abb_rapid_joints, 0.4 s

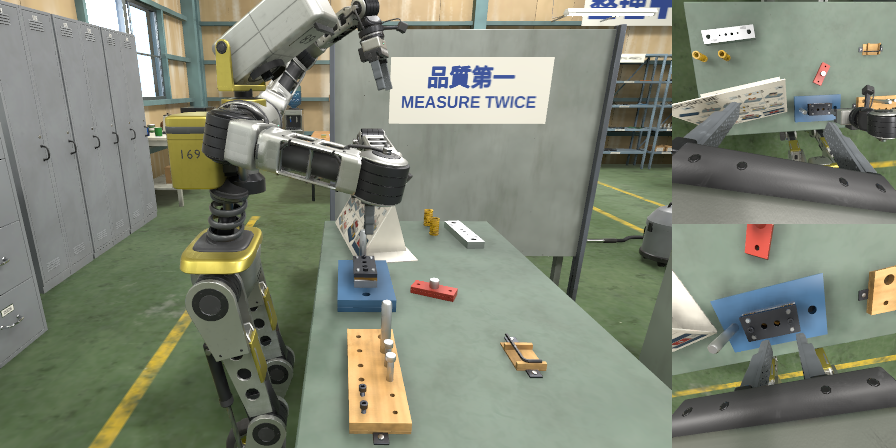R joints 77 24 -84 116 -100 96 93, 335 -35 184, -1 1 -100, -3 -100 -1, 32. L joints 153 47 -113 99 -54 94 32, 395 209 520, 28 -9 -96, -30 -95 1, 110. Torso joints 471. Base. Camera 232 -1042 509, 2 95 -30, 100 -2 0
T_ROB_R: MoveAbsJ [77.2,23.6,-83.6,116.3,-99.6,95.9,93.3], vmax, fine, tool0;
T_ROB_R: g_MoveTo 32.4;
T_ROB_L: MoveAbsJ [152.9,46.9,-113.4,98.8,-54.4,94.0,31.6], vmax, fine, tool0;
T_ROB_L: g_MoveTo 110.0;
Set_torso [471.1];
Set_base [0.0,0.0,0.0];

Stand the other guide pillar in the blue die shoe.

T_ROB_R: MoveAbsJ [76.2,44.0,-81.4,125.7,-98.4,94.8,82.8], vmax, fine, tool0;
